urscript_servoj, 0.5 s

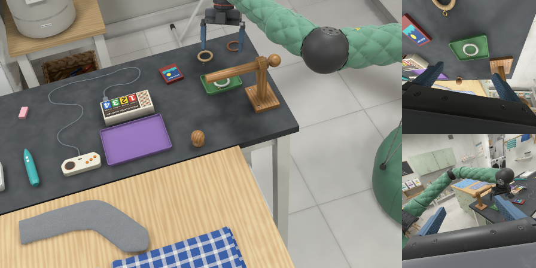R joints 59 31 -26 119 -70 59 -14, 639 -15 340, -4 100 -7, 100 4 -5, 110. L joints 118 44 -116 97 -91 106 -40, 809 361 123, -4 52 -85, -100 -7 0, 110. Torso joints 520. Camera 326 1766 1384, 26 -61 -75, -95 -29 -10
servoj([1.0278, 0.5346, -0.4613, 2.0791, -1.2219, 1.0284, -0.2407]) # right
rq_move(0) # right
servoj([2.0554, 0.7646, -2.0273, 1.6965, -1.5955, 1.8534, -0.6961]) # left
rq_move(1) # left
set_torso([0.520])

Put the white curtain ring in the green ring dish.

servoj([2.0575, 0.7736, -1.9769, 1.6802, -1.5324, 1.8345, -0.7060]) # left
rq_move(0) # left
